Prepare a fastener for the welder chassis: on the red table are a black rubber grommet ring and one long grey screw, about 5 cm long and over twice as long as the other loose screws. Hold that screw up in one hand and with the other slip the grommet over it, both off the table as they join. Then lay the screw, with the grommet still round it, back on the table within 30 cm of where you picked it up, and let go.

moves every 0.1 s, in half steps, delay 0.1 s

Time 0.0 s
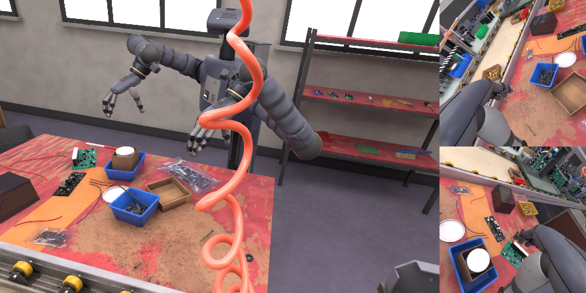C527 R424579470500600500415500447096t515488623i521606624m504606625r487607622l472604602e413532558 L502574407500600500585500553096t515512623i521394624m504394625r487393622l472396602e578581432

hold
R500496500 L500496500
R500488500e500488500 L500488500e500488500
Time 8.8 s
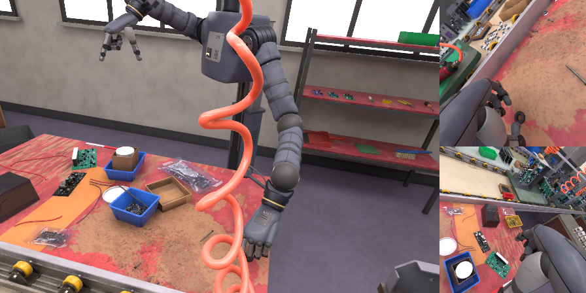C527 R424532470500600500415500447072t515488623i515605624m506544575r490540566l478539560e413485558 L533634369500600500558500582019t517477607i517429608m506457574r490460566l478461560e571579463

L500522500
L500518500
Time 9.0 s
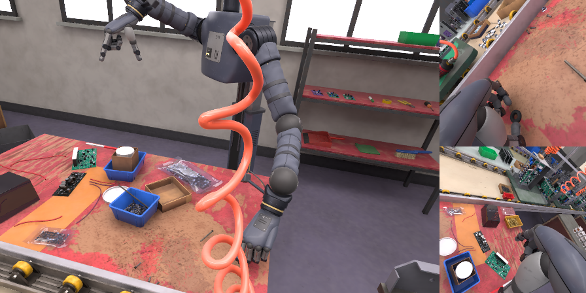C527 R424532470500600500415500447072t515488623i515605624m506544575r490540566l478539560e413485558 L533637369500600500558500582019t517477607i517429608m506457574r490460566l478461560e570579462

hold
hold
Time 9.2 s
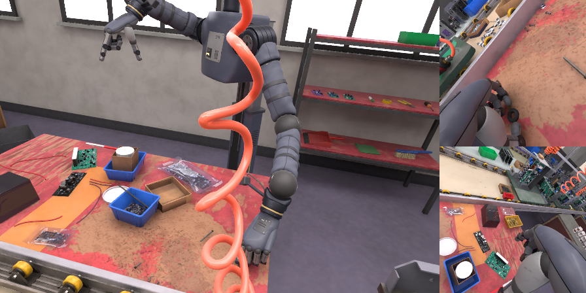C527 R424532470500600500415500447072t515488623i515605624m506544575r490540566l478539560e413485558 L533638369500600500558500582019t517477607i517429608m506457574r490460566l478461560e570579462

Lt500495499i500504500
Li500505500
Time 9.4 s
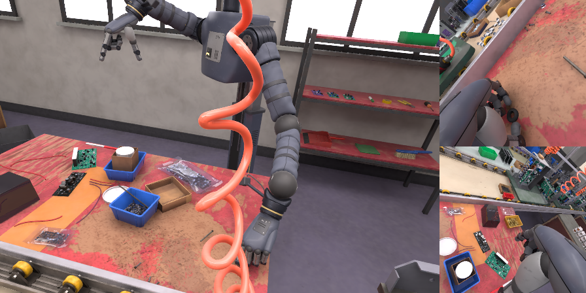C527 R424532470500600500415500447072t515488623i515605624m506544575r490540566l478539560e413485558 L533638369500600500558500582018t517476607i517430607m506457574r490460566l478461560e570579462

hold
L500502500t500498500i500504500
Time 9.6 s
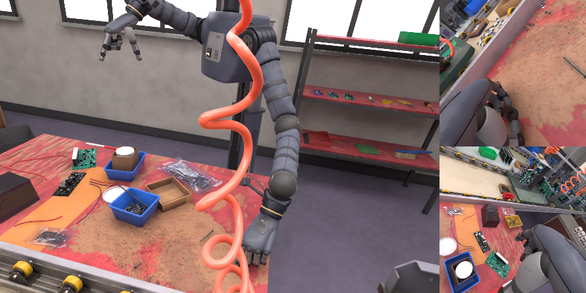C527 R424532470500600500415500447072t515488623i515605624m506544575r490540566l478539560e413485558 L533638369500600500558500582013t517472606i517433607m506457574r490460566l478461560e570579462

Li500504500
Lt500499501i500504501
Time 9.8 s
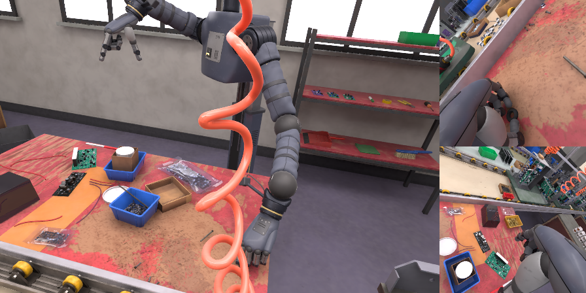C527 R424532470500600500415500447072t515488623i515605624m506544575r490540566l478539560e413485558 L533638369500600500558500582011t517472606i518435607m506457574r490460566l478461560e570579462

Lt500498500i500504501
Lt500501500i500500501
Lt500498499i500502499m500500499r500500499l501500499
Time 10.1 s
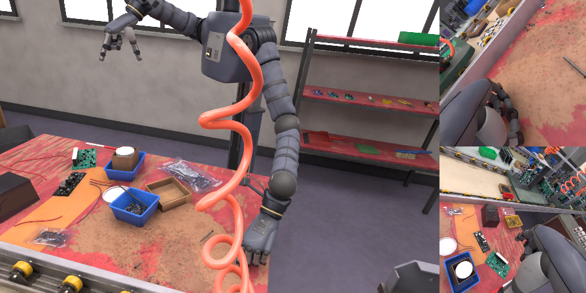C527 R424532470500600500415500447072t515488623i515605624m506544575r490540566l478539560e413485558 L533638368500600500558500582010t517471607i518437608m506457574r490460566l478461560e570579462

Lm500500497r500500497l501500497
Lt500497499i500503499
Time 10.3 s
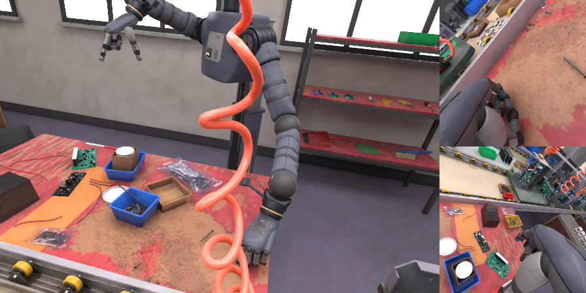C527 R424532470500600500415500447072t515488623i515605624m506544575r490540566l478539560e413485558 L533638368500600500558500582009t517471606i518437607m506457573r490460565l479461559e570579462

Lm500500497r500500497
Lm500500497r500500497l500500497
